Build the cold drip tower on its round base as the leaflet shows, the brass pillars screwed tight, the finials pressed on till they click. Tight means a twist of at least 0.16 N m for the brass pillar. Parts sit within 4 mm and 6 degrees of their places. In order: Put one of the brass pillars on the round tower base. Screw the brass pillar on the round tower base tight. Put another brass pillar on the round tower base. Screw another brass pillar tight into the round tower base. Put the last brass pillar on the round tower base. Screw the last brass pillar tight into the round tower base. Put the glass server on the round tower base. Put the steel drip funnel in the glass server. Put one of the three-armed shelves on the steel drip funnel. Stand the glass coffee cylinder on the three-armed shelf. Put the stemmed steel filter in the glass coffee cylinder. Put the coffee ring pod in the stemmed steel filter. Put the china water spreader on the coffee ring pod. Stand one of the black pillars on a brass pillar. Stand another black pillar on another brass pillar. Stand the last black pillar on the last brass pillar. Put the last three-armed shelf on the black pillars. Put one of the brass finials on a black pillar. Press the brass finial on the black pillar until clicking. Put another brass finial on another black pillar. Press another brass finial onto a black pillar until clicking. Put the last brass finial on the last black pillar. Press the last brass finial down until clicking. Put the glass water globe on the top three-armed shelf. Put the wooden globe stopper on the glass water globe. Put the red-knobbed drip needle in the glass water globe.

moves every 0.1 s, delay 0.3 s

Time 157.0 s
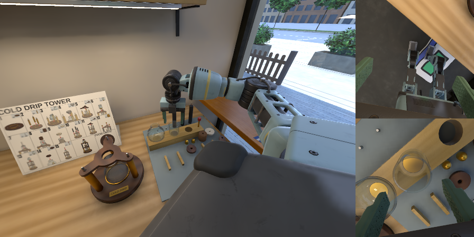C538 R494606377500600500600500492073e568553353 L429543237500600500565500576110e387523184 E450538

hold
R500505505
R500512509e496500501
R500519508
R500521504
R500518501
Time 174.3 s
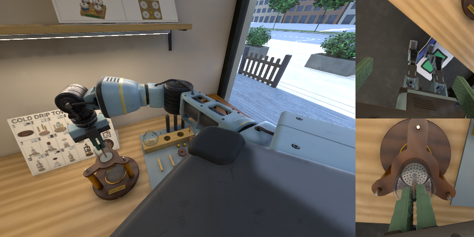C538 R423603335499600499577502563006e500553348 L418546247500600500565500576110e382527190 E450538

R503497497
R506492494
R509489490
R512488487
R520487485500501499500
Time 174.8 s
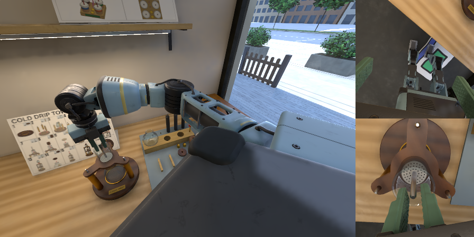C538 R424602334499600499577501563017e500552348 L418546247500600500565500576110e382527190 E450538

R530487486500502499500
R539491492500503499500
R546497500500504499540
R549505508500505500540
R549511515500506500540
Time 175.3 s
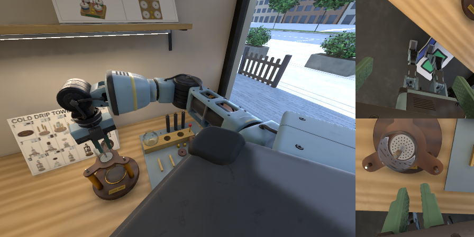C538 R435596327499600499579501562017e507550352 L418546247500600500565500576110e382527190 E450538

R547516520500506499532
R544519524500505499500
R542522526499505499500e550505504
R540523528499506500500
R538523529500506500500
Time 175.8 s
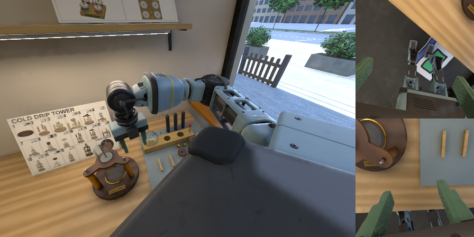C538 R461600334499600500584501554063e531552359 L418546247500600500565500576110e382527190 E450538

R537524530500505499500
R536525530500505499500
R536525531500505500500
R535525531501505500500
R535526531500506500500
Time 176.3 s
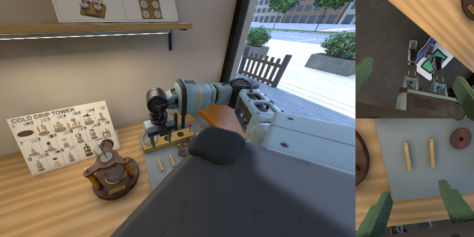C538 R483613350500600499589501545063e558555359 L418546247500600500565500576110e382527190 E450538

R535526531500506500500
R535525531500505500500
R536525530501505500500
R536525530501506500500
R534524529500505500500
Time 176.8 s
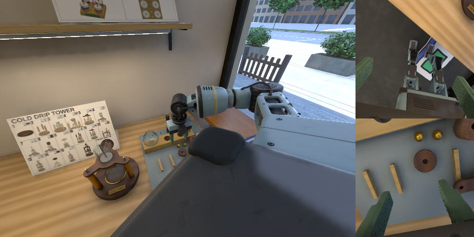C538 R503627367500600499594500535063e576557353 L418546247500600500565500576110e382527190 E450538

R531522528500504500500
R524517521
R517512514
R508506507
R502502502
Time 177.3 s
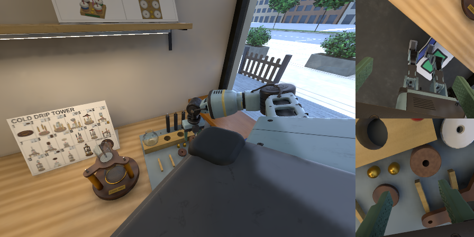C538 R522641382500600499596500527063e585556349 L418546247500600500565500576110e382527190 E450538

hold
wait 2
R498506506
R497512512
R498514510
R499513506501500500500
